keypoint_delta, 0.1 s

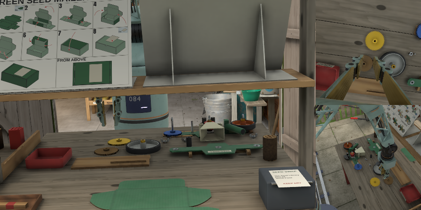R -200 399 1690, 0 100 -1, 100 0 -2, 34. Camera 1363, -1 21 98, 100 5 0

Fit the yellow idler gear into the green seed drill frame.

R514506538500500502500500502
